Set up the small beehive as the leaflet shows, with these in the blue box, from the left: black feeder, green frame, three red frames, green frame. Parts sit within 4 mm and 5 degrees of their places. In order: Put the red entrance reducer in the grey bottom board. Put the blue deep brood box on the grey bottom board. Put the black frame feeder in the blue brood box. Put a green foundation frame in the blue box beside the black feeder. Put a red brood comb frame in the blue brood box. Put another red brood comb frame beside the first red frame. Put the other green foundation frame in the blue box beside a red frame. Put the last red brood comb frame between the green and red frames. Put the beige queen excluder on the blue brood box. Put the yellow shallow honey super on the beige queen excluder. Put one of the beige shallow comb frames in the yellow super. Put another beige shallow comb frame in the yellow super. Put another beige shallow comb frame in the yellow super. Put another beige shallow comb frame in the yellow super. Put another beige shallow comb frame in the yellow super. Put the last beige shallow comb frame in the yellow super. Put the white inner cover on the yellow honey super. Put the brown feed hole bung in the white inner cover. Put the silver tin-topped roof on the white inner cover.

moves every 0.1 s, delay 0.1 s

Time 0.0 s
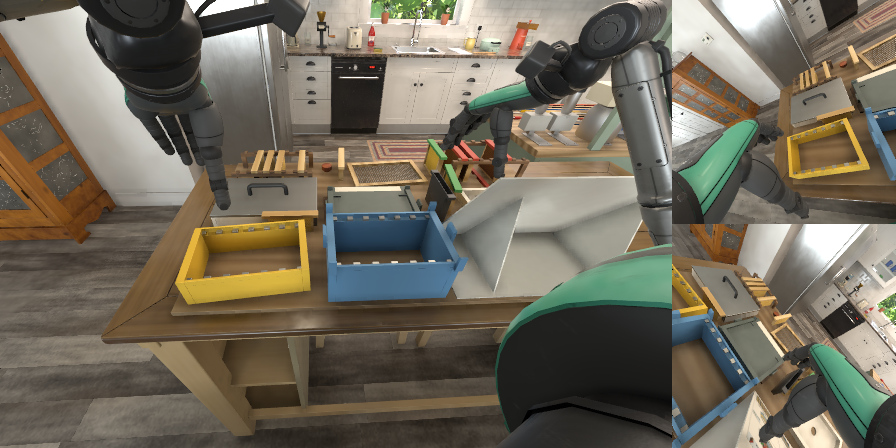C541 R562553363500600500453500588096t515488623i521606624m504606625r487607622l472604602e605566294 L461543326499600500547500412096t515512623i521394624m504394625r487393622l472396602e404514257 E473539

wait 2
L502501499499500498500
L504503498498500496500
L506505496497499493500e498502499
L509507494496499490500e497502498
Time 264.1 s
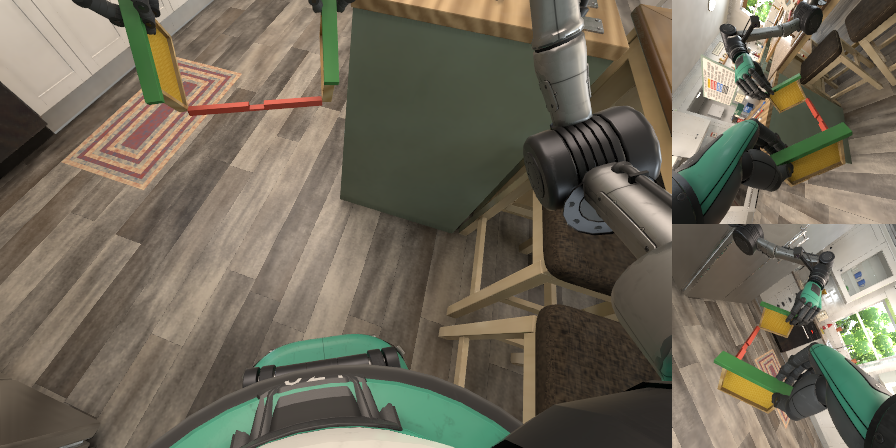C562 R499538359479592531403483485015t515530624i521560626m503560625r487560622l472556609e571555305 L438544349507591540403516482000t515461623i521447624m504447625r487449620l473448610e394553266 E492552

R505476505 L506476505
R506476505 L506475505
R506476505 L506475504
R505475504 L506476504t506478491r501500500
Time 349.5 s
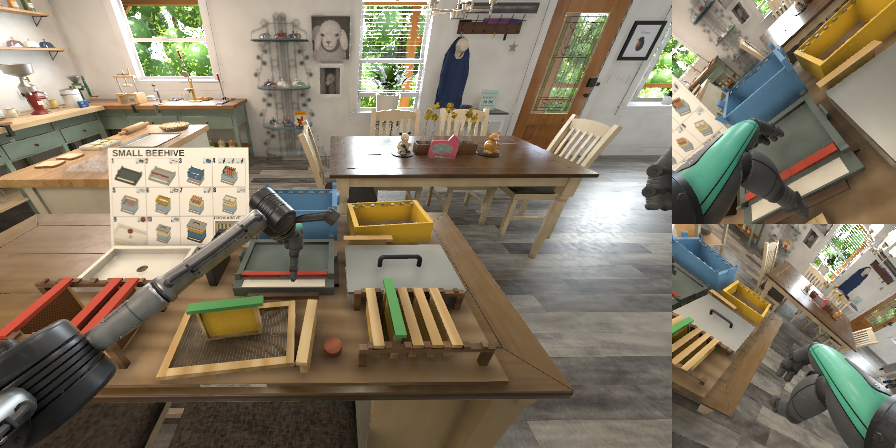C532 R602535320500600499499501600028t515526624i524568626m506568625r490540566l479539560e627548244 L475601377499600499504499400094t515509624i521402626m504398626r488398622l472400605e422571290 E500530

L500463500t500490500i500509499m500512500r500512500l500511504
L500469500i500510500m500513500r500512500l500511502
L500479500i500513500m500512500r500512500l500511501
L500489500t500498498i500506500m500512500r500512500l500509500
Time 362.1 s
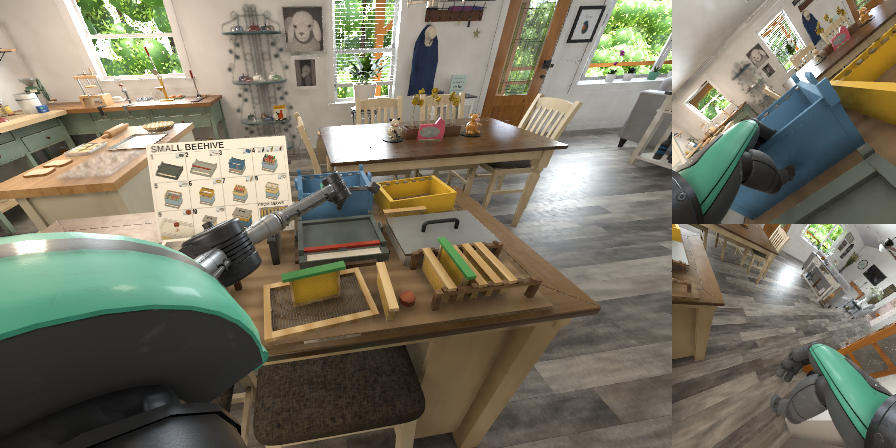C534 R637535224500600500569501572028t515526624i524568626m506568625r490540566l479539560e602547151 L498607446496593537506538408010t515465624i521439625m504440626r487440622l473433609e453567335 E545532

L500481499
L500472500
L500468500
L500465499
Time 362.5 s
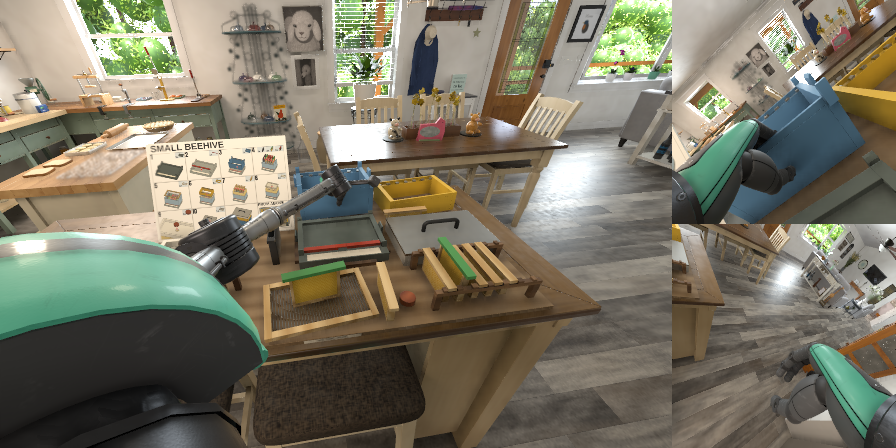C534 R637535224500600499569501572028t515526624i524568626m506568625r490540566l479539560e602547151 L498600446496593537507537407011t516466624i521439625m504441626r487441622l473433609e451564335 E545532

L500465499
L500467499
L501469499
L501469499e498489504
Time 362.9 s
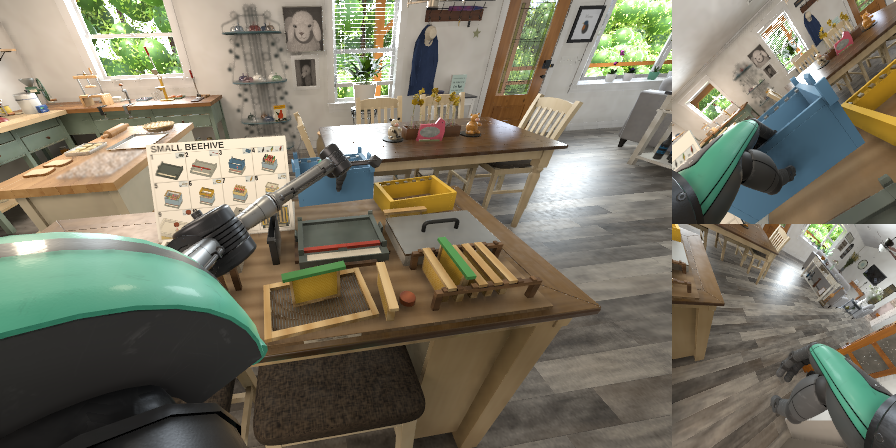C534 R637535224500600499569501572028t515526624i524568626m506568625r490540566l479539560e602547151 L498587446496593537507537407011t516466624i521439625m504441626r487441622l473433609e451560337 E545532

L500468499
L499468499502500500500
L500468499
L500469499t501475489i499512495m500507496r501504499
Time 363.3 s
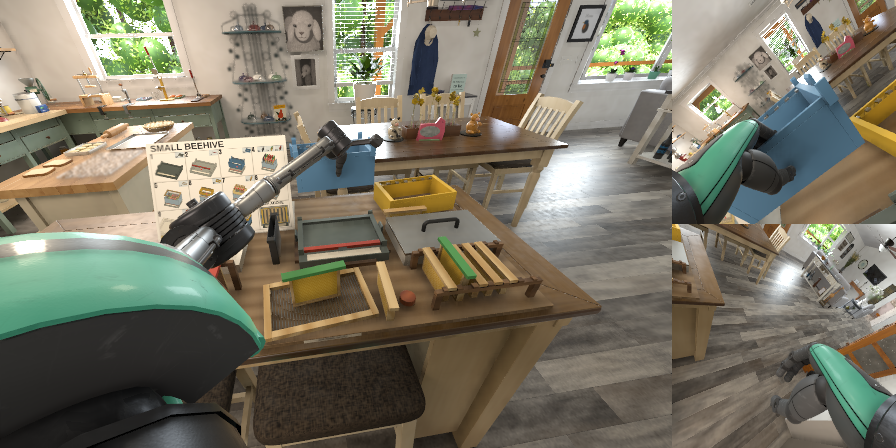C534 R636534224500600499569501572028t515526624i524568626m506568625r490540566l479539560e602547151 L498574446497593537507537407011t516466624i521439625m504441626r487441622l473433609e451556338 E545532

L501469499
L501469499
L501468499
L500468499502500501500
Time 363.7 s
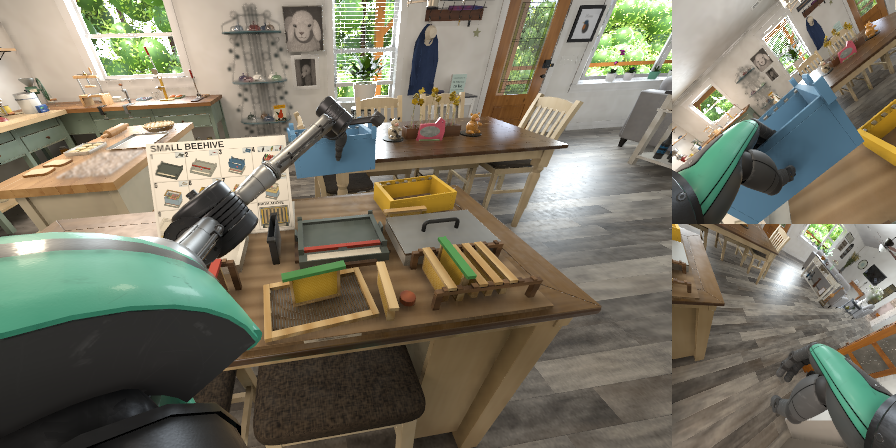C534 R636534224500600499569501572028t515526624i524568626m506568625r490540566l479539560e602547151 L498561446497593537507537407011t516466624i520439625m504441625r488442622l473433609e453551339 E545532

L500469498t500476491i500513496
L500469498
L500468498
L500468497
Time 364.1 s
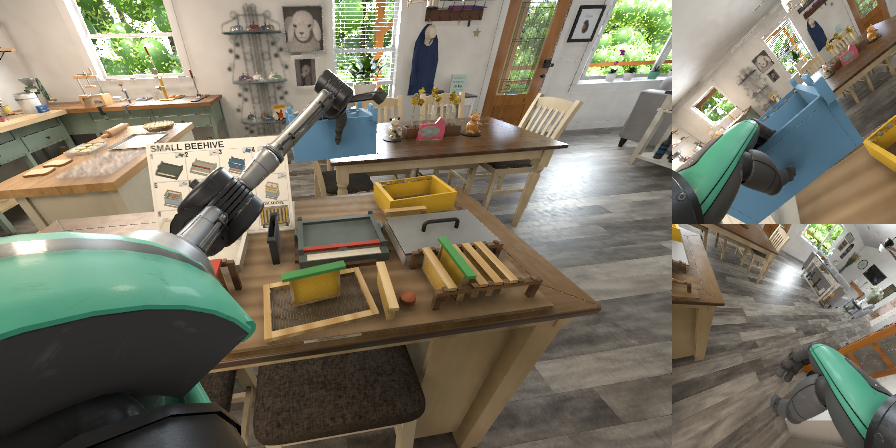C534 R636534224500600499569501572028t515526624i524568626m506568625r490540566l479539560e602547151 L498549446496593537507538408011t516466624i520439625m504441625r488442622l473433609e456547341 E545532

L501469493
L502469484
L502469473e489495500
L503474461e481498499
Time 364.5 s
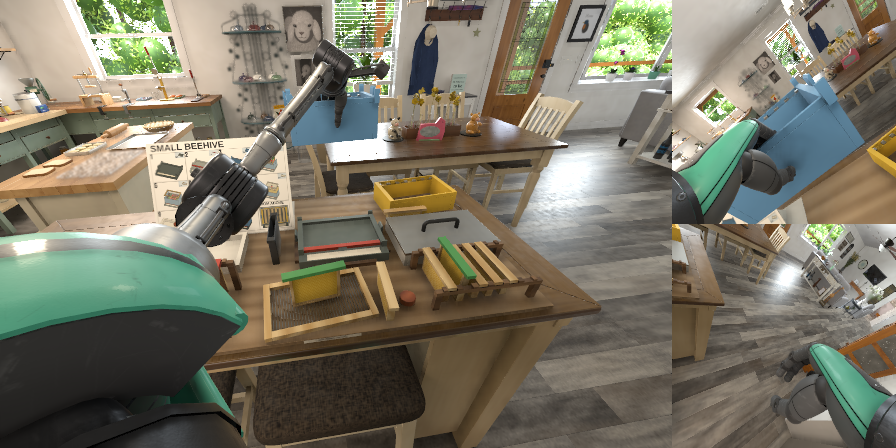C534 R636534224500600499569501572028t515526624i524568626m506568625r490540566l479539560e602547151 L499537441496593538507538408011t516466624i520439625m504441625r488441622l473433609e456543341 E545532

L503484453
L503502452
L503518456
L503533466
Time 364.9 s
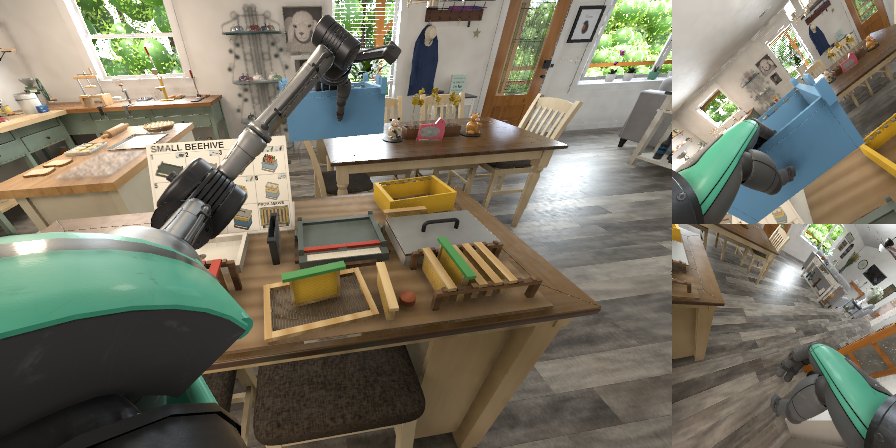C534 R637535224500600500569501572028t515526624i524568626m506568625r490540566l479539560e602547151 L500534423496592539507539408011t516466624i520439625m504441625r488442622l473433609e444547339 E545532

L502542474
L502547478
L501547478
L501546478e478502490
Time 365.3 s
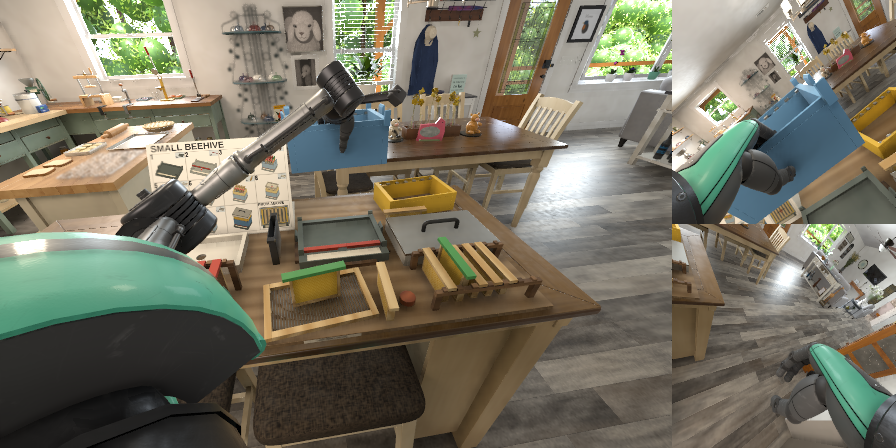C534 R637535224500600499569501572028t515526624i524568626m506568625r490540566l479539560e602547151 L502553412496592538507538408011t516466624i520439625m504441625r488442622l473433609e433552334 E545532

L501545478t500475490i500512496r500505498e480499491
L501545479501500500500
L501545479
L502542481
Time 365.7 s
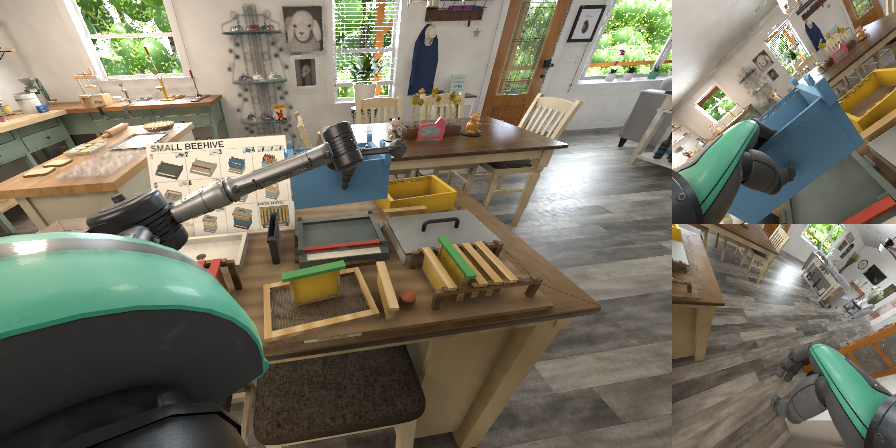C534 R636534224500600500569501572028t515526624i524568626m506568625r490540566l479539560e602547151 L502574403497592538507538408011t516466624i521439625m504441625r487442622l473433609e425552330 E545532

L501538484
L500527491
L500516496
L500506499
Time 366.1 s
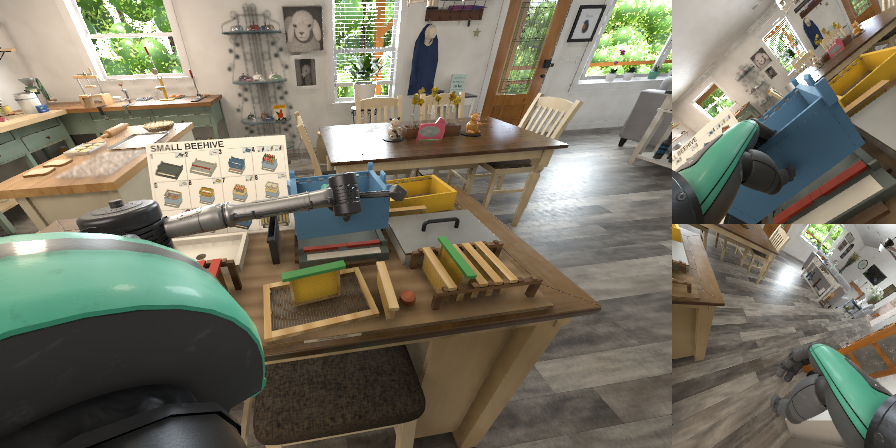C534 R636534224500600500569501572028t515526624i524568626m506568625r490540566l479539560e602547151 L503589398497592538507538408011t515466624i521439625m504441625r487442622l473433609e424554329 E545532

hold
hold
hold
hold
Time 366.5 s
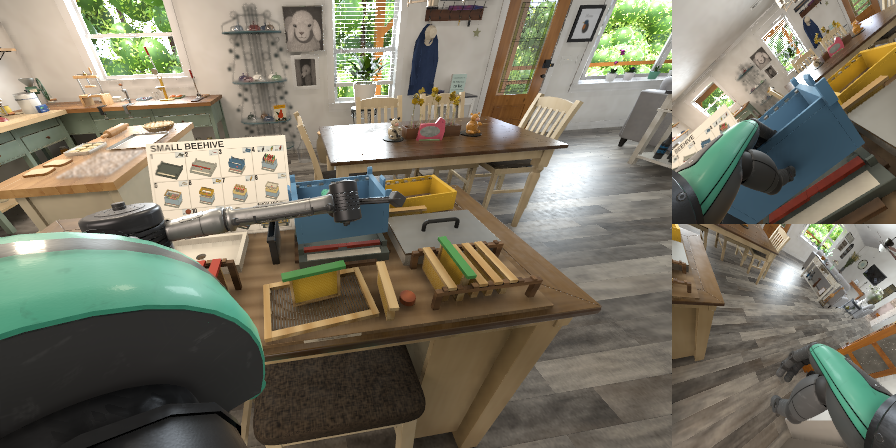C534 R636534224500600500569501572028t515526624i524568626m506568625r490540566l479539560e602547151 L503590398497592538507538408011t515466624i521439625m504441625r487442622l473433609e424555328 E545532

hold
hold
L500497499
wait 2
L499500498503502501500
L499504498504504501500t499475490m501507497
L499506499504503501500
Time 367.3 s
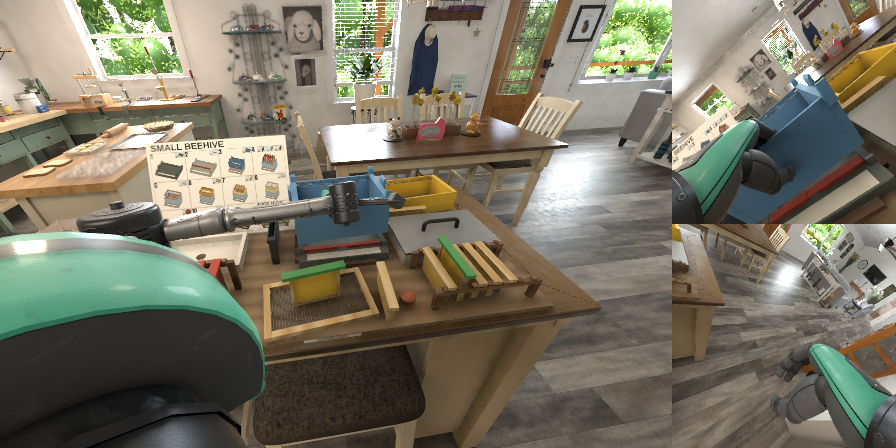C534 R636534224500600500569501572028t515526624i524568626m506568625r490540566l479539560e602547151 L503591397497592540504540408011t515467624i521439625m504441625r487442622l473433609e423554328 E545532

L499506499503502501500
L499503499
hold
L500497499
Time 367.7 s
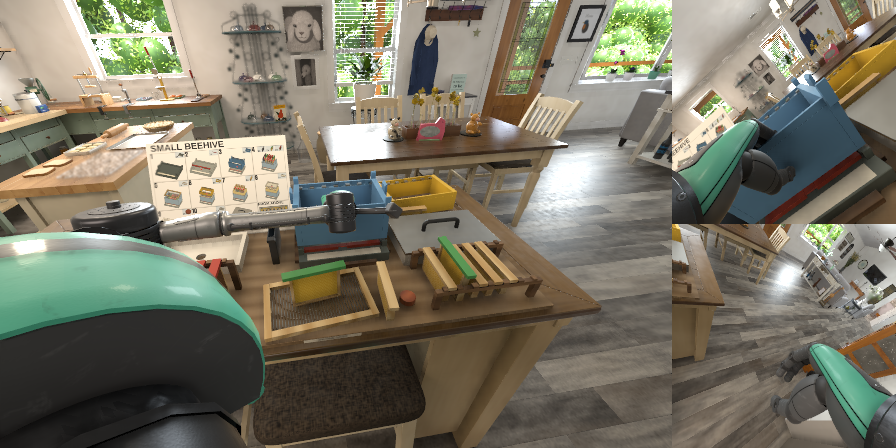C534 R636534224500600500569501572028t515526624i524568626m506568625r490540566l479539560e602547151 L502594397497591541502541409011t515467624i521439625m504441625r487442622l473433609e422554328 E545532

hold
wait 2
L500499499
L500501499
L500503499502499501500
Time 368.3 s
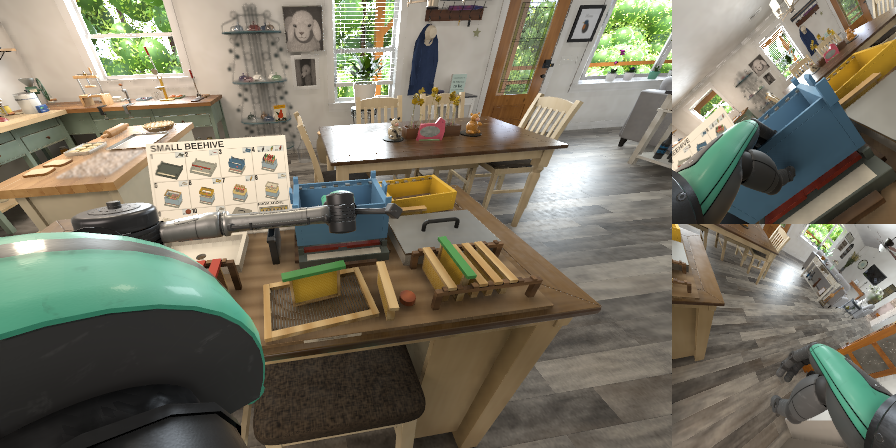C534 R636534224500600500569501572028t515526624i524568626m506568625r490540566l479539560e602547151 L502594397497591541502541409011t515467624i521439625m504441625r487442622l473433609e422554328 E545532

L500504499502498501500
L500504499
L500503499
L500503499501500500500
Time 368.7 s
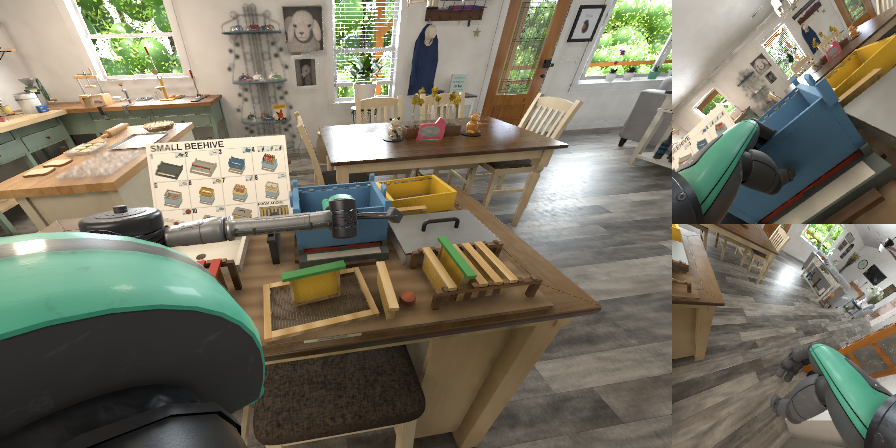C534 R636534224500600500569501572028t515526624i524568626m506568625r490540566l479539560e602547151 L502597398496591541503542409011t515467624i521439625m504441626r487442622l473433609e423556328 E545532

hold
hold
hold
Lt499476491i500511496
L500500499500500500500t499488496i500505498m500503498r500503499
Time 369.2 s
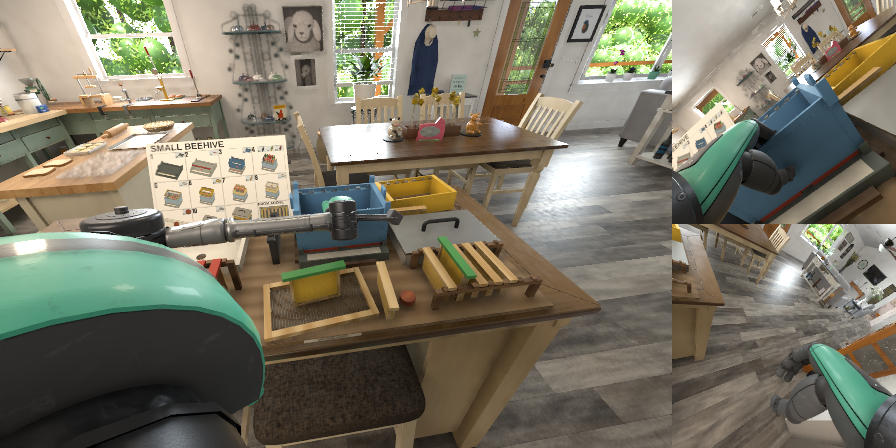C534 R636534224500600500569501572028t515526624i524568626m506568625r490540566l479539560e602547151 L502598398496591541504541409011t515466624i521439625m504441626r487442622l473433609e423556328 E545532

Lt500501500i499500500m500499500r500499500
Li500499500l500499500
Lt500502500i500499500m500499500r500498500l500498500
Lt500502500i500498500m500498500r500498500l500497500
Lt500503500i500497500m500497500r500497500l500496500
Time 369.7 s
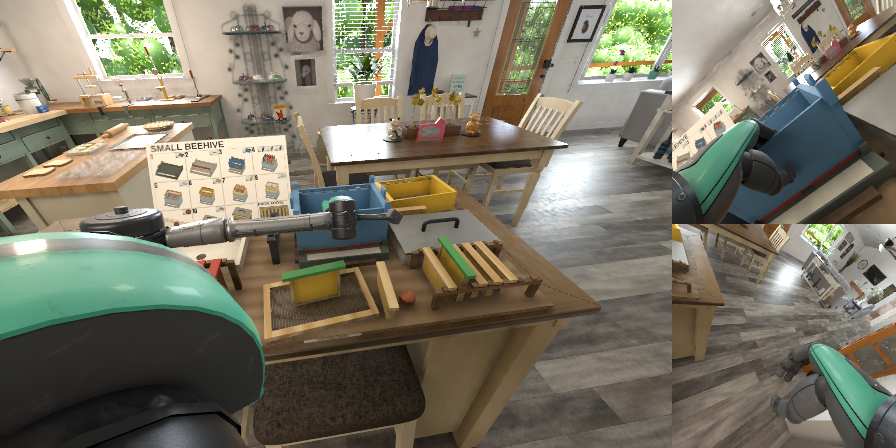C534 R636534224500600500569501572028t515526624i524568626m506568625r490540566l479539560e602547151 L502598398496591541504541409016t515469624i521437625m504439626r487439622l473432609e423556328 E545532

Lt500509500i500490500m500490500r500490499l500491500
Li500489500
Li500493500r500492500l500496501
Li501500500l500501501
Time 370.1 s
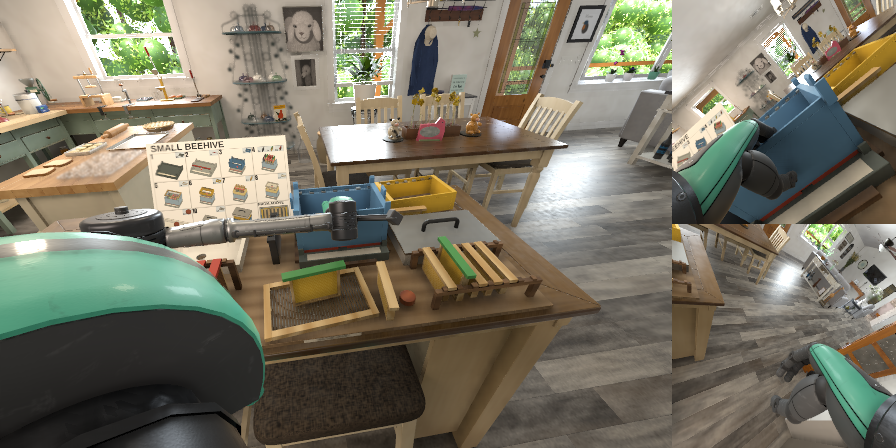C534 R636534224500600500569501572028t515526624i524568626m506568625r490540566l479539560e602547151 L502598398496591541504541409033t515477624i521427625m504430626r487430621l473423609e423556328 E545532

Li500503500l500503500
hold
hold
hold
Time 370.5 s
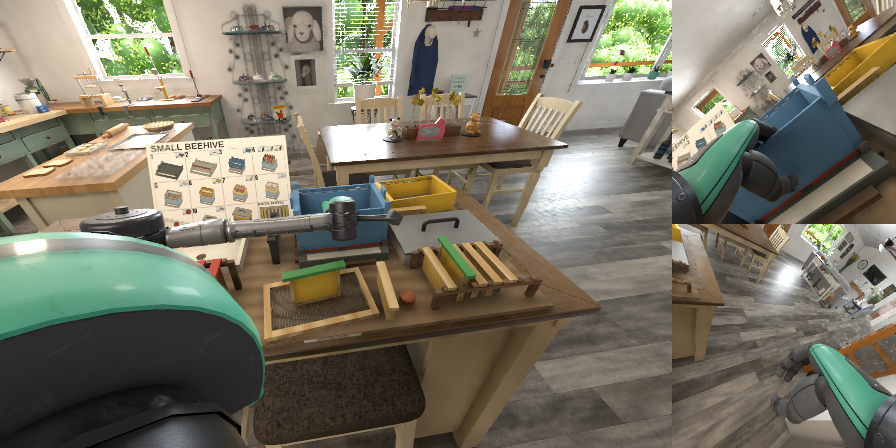C534 R636534224500600500569501572028t515526624i524568626m506568625r490540566l479539560e602547151 L502598398496591541504541409034t515478624i521429625m504429626r487428622l473426609e423556328 E545532

L500499500
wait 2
L500498500
L500492500
L500483500
L499475500
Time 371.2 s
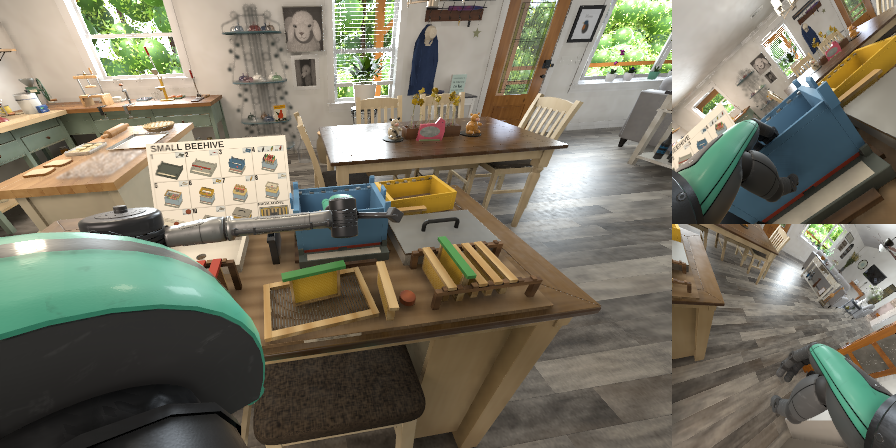C534 R636534224500600500569501572028t515526624i524568626m506568625r490540566l479539560e602547151 L503594397496591541504541409034t515478624i521429625m504429626r487428622l473426609e423555328 E545532

L499470500
L500468500
L500468500
L500473500
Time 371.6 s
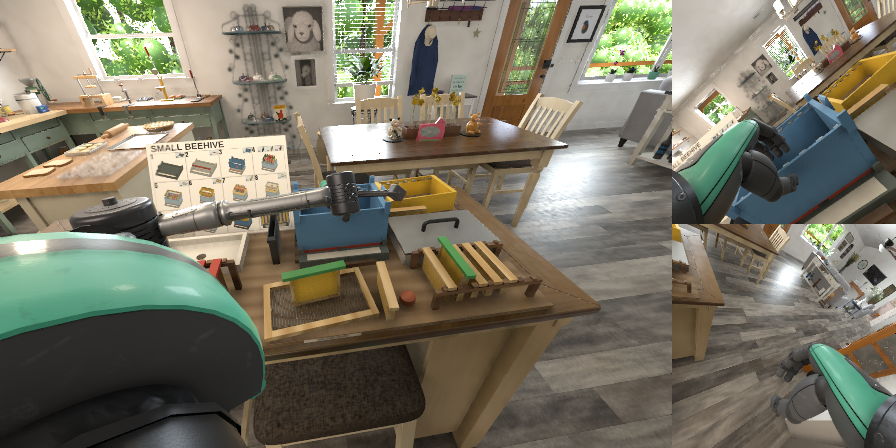C534 R636534224500600500569501572028t515526624i524568626m506568625r490540566l479539560e602547151 L502581398496591541504541409034t515478624i521429625m504429626r487428622l473426609e423552329 E545532

L500480500
L500488500
hold
hold
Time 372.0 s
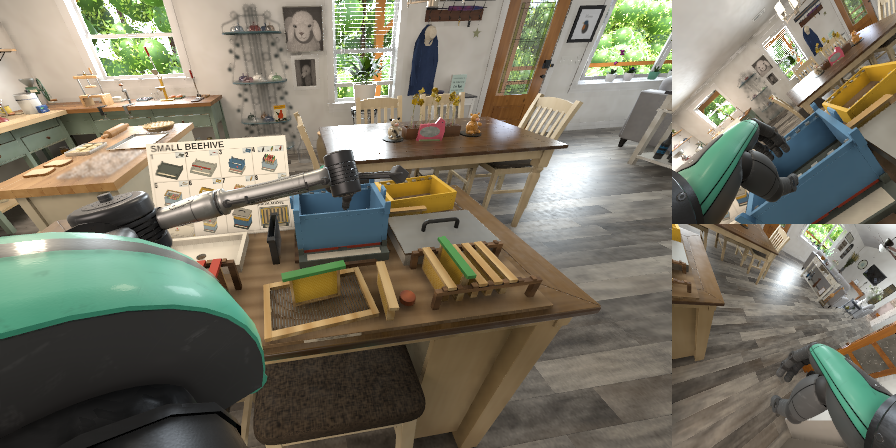C534 R636534224500600500569501572028t515526624i524568626m506568625r490540566l479539560e602547151 L502575397496591541504541409034t515478624i521429625m504429626r487428622l473426609e423551329 E545532

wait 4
L500500501
hold
hold
L500500500
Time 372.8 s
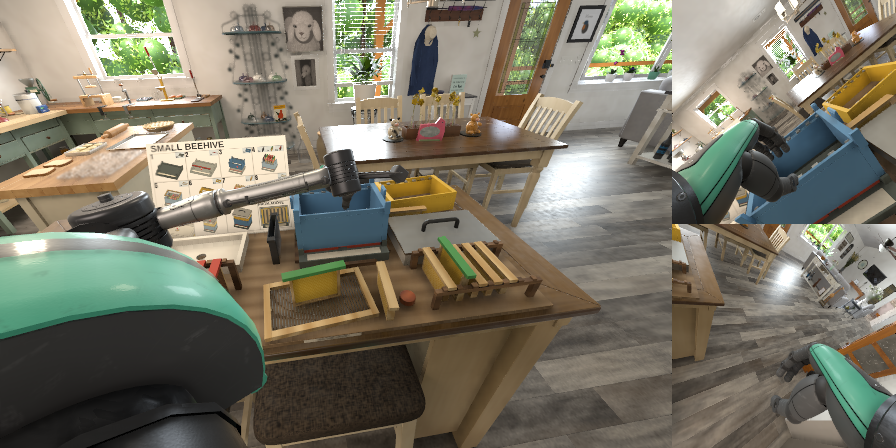C534 R636534224500600500569501572028t515526624i524568626m506568625r490540566l479539560e602547151 L502575398496591541504541409034t515478624i521429625m504429626r487428622l473426609e423551329 E545532

Lt500501501i500497501m500499500
Lt500509502i501488502m500493501r501507497l500502500
Lt500521502i502478502m501482502r501520484l503516495
Lt500529499i503471498m502472500r502530464l506530481
Lt500525497i502479498m502472499r502524451l506533459
Li501487497m501482498r502512464l502519458
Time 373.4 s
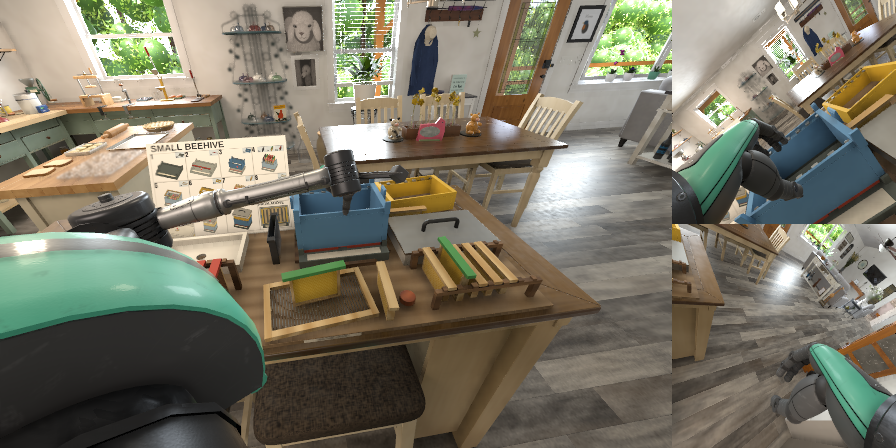C534 R636534224500600500569501572028t515526624i524568626m506568625r490540566l479539560e602547151 L502575398496591541504541409082t515502626i523403626m505407627r489455597l478449597e423551329 E545532

Lt500507498
Ll501499491
Lt501500500i500502501r500499496l500499496
L500494500t500494501i500508501m500506499l500500498
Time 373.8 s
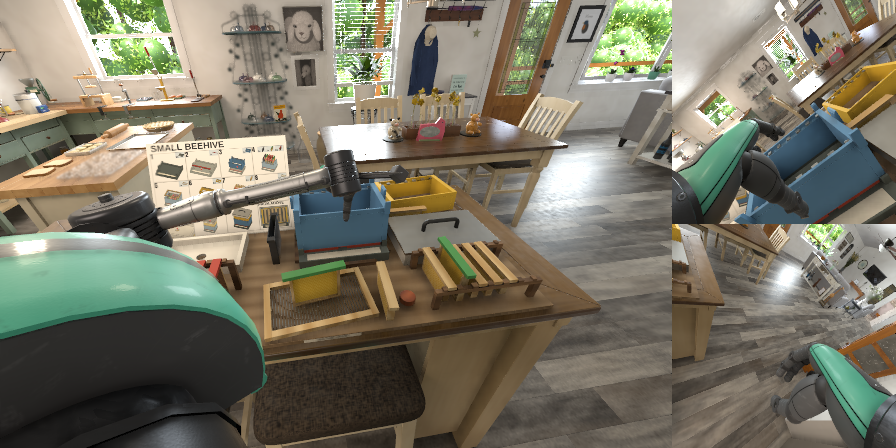C534 R636534224500600500569501572028t515526624i524568626m506568625r490540566l479539560e602547151 L502575398496591541504541409096t515512623i524395624m506394626r490461570l479461562e423551329 E545532

L500484500t500489501i500511501m500511499
L500471500t499486501i500510500m500511500e503493503
L500460500t500487500m500512500
L500456500t500488500i500507499m500512500
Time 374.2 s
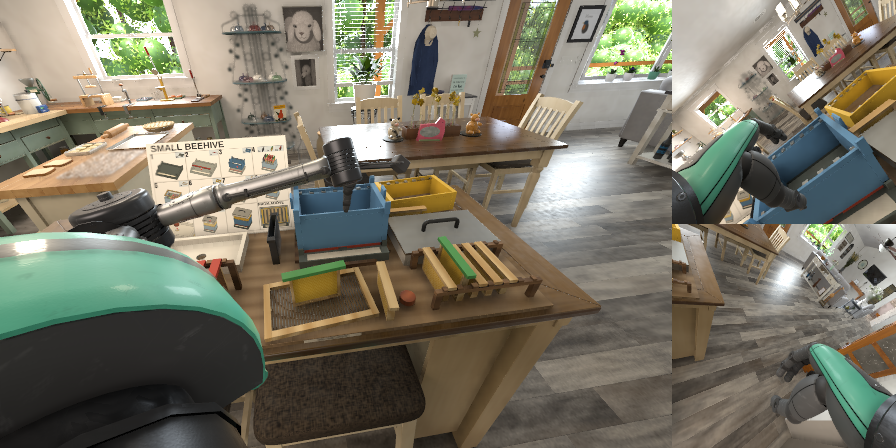C534 R637534224500600500569501572028t515526624i524568626m506568625r490540566l479539560e602547151 L502566398496591541504541409078t515500624i523407626m506405625r490460567l478461560e425549330 E545532

L500460499t500488500i500510500m500512500
L500469500t500487500i500511500m500512500
L500480500t500489500i500511500m500512500
L500489500t500490500i500511500m500512500
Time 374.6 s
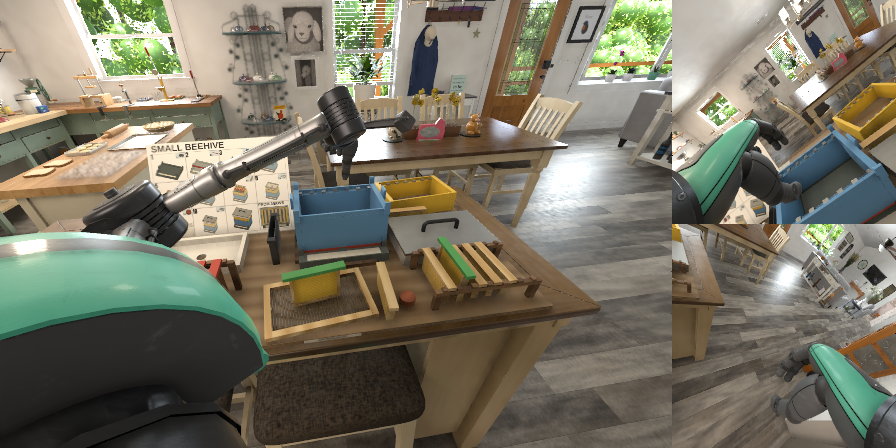C534 R637535224500600500569501572028t515526624i524568626m506568625r490540566l479539560e602547152 L503551398497591541504541409051t515485624i523418626m506420625r490460566l478461560e429549333 E545532

Lt500498500i500510500m500505500
Lt500498500i500506500m500504500
Lt500501500i500501500m500501500
Lt500492499i500504499m500505499r500500498l501500499
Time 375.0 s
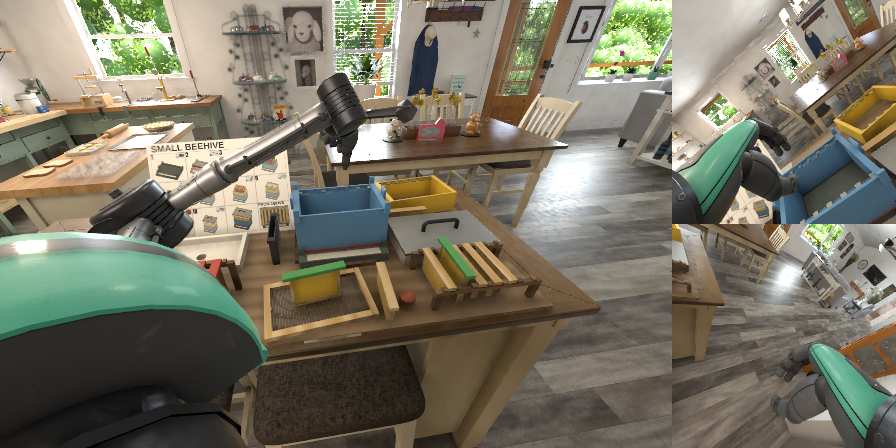C534 R637535224500600500569501572028t515526624i524568626m506568625r490540566l479539560e602547152 L503549398496591541504541409036t515480624i523429626m506428625r490460566l478461560e429549333 E545532

Lt500499500i500501500m501500500r500500499l501500500 B499502505
Lt501491498i500506499m500504499r500500499l500500499 B495506519
Lt500501500i500499500m500499500r500500501l500500501 B490511537
B486516551
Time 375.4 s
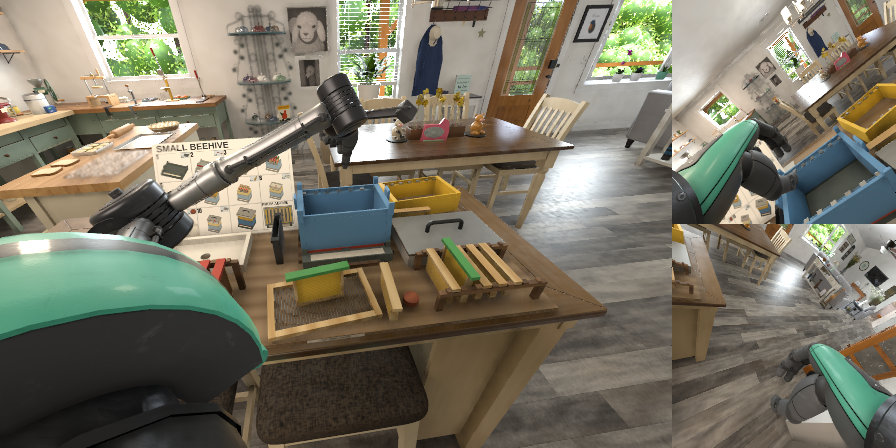C534 R636535224499600500569501572028t515526624i524568626m506568625r490540566l479539560e601547154 L502549398496591541503541409027t515474624i524432625m506431625r490460565l479461559e425549332 E545532

Lm500498501 B484518559
B484518560
B486516553
B489513541
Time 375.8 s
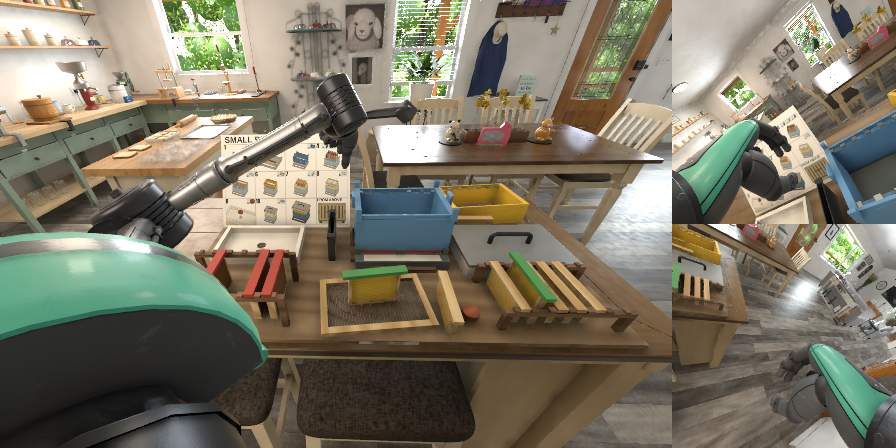C534 R637534224500600499569501572028t515526624i524568626m506568625r490540566l479539560e603547153 L503550398497591541504541409031t515476624i524430625m506430625r490460566l479461560e427549331 E545532

B494507524
hold
hold
hold
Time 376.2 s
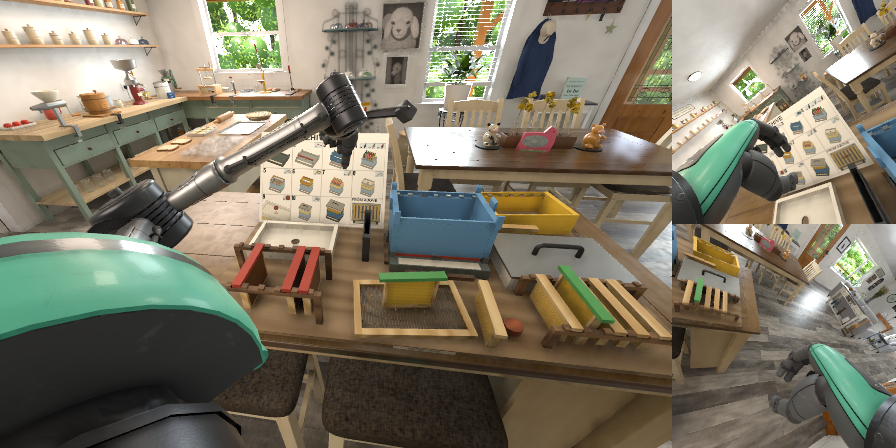C534 R637534224500600499569500572028t515526624i524568626m506568625r490540566l479539560e602547152 L503549398497591541504541409031t515476624i524430625m506430626r490460566l479461560e430549333 E544532

hold
hold
L499503500500504501500
L502506500499509502500
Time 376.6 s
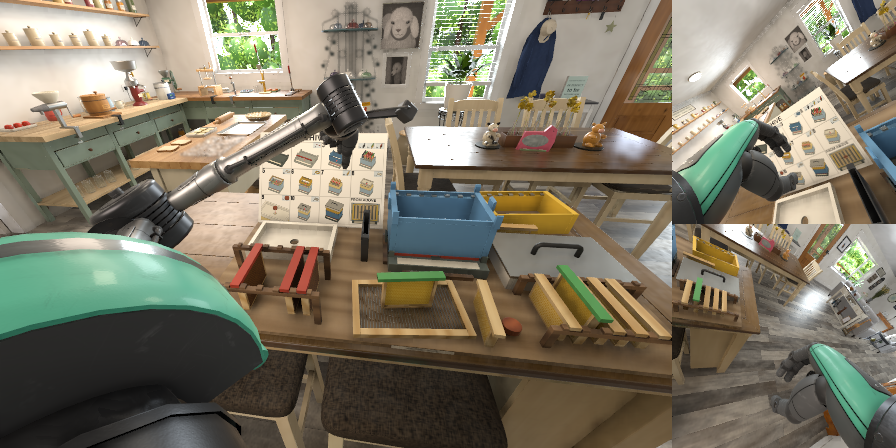C534 R637534224500600500569501572028t515526624i524568626m506568625r490540566l479539560e602547151 L503550398497591541503541409031t515476624i524430625m506430626r490460566l479461560e429549333 E545532

L504510500498513504500
L505512500498516505500
L504513500499517504500
L503513500499517504500
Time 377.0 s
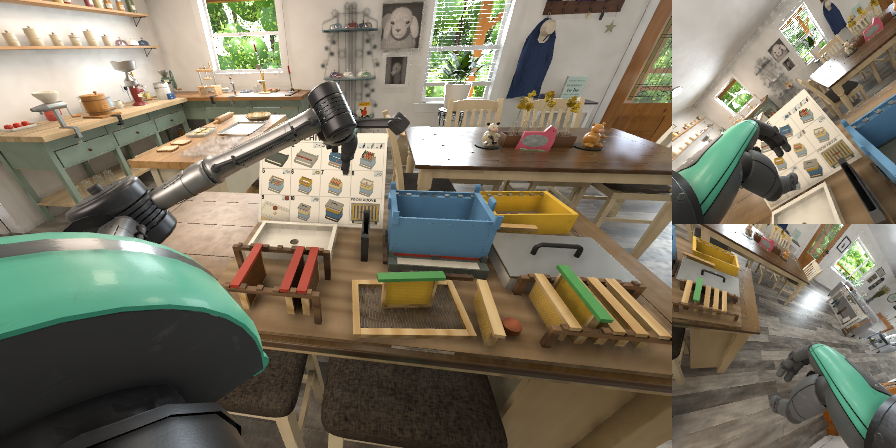C534 R636535224500600500569501572028t515526624i524568626m506568625r490540566l479539560e602547152 L504554398499592539482538409031t515476624i523430625m506430626r490460566l479461560e421545329 E545532

L504513501498518504500
L505513501498518505500
L505514501498518505500
L504514501498517505500
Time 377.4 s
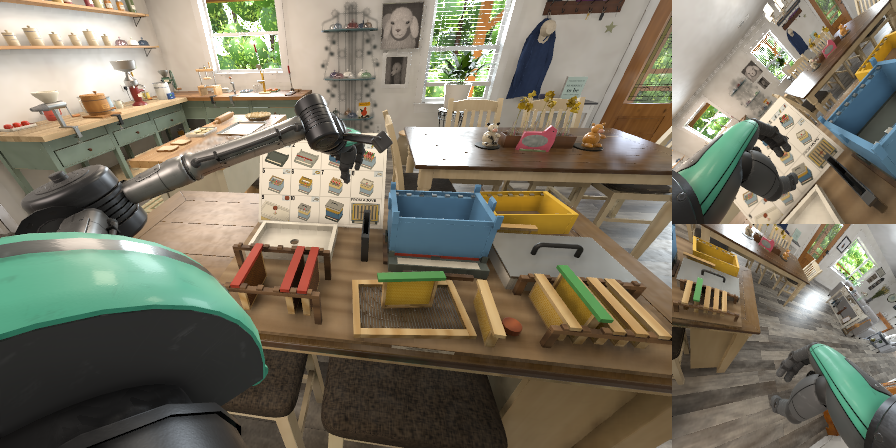C534 R637535224500600500569501572028t515526624i524568626m506568625r490540566l479539560e602547152 L506560398502593537456534417031t515476624i523430625m506430626r490460566l479461560e417540326 E545532

L504513501498517504500
L504514501498518504500
L504514501498518505500
L504514501498517505500
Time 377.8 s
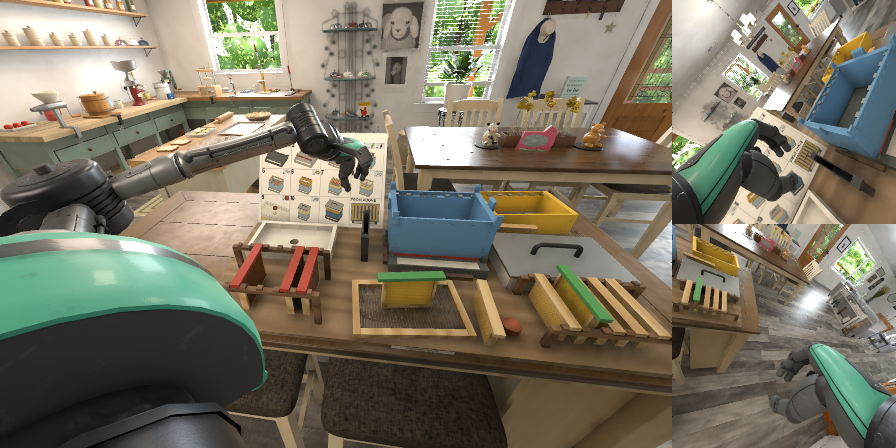C534 R637535224500600500569501572028t515526624i524568626m506568625r490540566l479539560e602547152 L508567398504594533433527431031t515476624i523430625m506430626r490460566l479461560e416538326 E545532

L505514501498517504500
L505513501498517504500
L505513501498518505500
L504513501499518505500
